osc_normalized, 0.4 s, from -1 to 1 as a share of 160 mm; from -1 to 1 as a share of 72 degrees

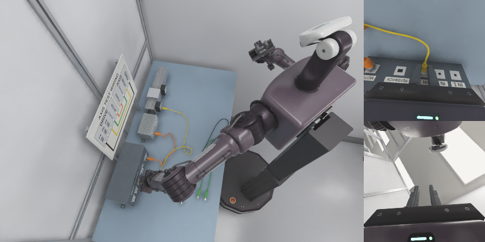R 326 -117 1395, -22 51 83, -31 -84 44, 24. L 289 642 903, 36 31 -88, -65 76 -1, 15. Base. Camera -65 580 2149, 38 -24 -90, -61 -79 -4

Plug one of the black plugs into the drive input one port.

[-0.004, -0.003, 0.001, 0.000, 0.000, 0.000, 0.56, -0.002, -0.009, 0.009, 0.005, 0.002, 0.000, 0.50, -0.001, -0.001, 0.001]
